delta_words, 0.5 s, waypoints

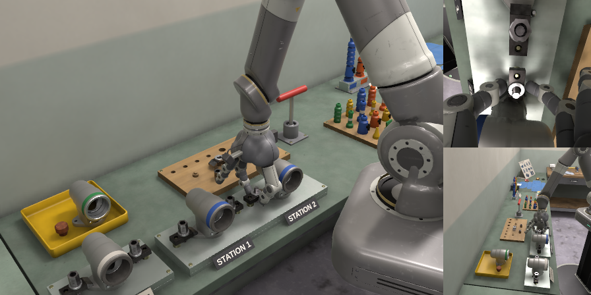R 52 693 962, -2 100 1, -63 -2 77, 29, tips 0 -28 176, 30 105 172, 0 24 178, -30 95 176. Camera 1567, -2 50 86, 100 5 0

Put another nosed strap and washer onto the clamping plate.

R up 12 open 11t500495500i500519485m500507500r500529482
